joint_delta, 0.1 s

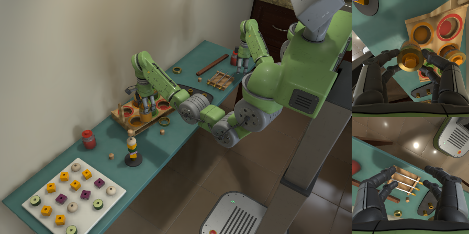R joints 41 -15 84 42 122 145 -36, 404 -475 138, -1 0 -100, -47 88 0, 60, tips 18 -38 147, 18 38 147, -18 38 147, -18 -38 146. L joints -9 27 46 37 57 -144 -141, 621 114 158, -1 0 -100, 89 -45 -1, 42, tips 20 29 145, 18 -29 145, -18 -25 144, -18 25 145. Torso joints 757. Base. Camera -82 908 1131, 39 -59 -70, -82 -57 3

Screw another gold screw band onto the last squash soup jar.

R502497502502500500498501t500499500i500501500m500500500r500500500 L520650349452416612478485t498466486i500547476m500543477r500457476 B500500500
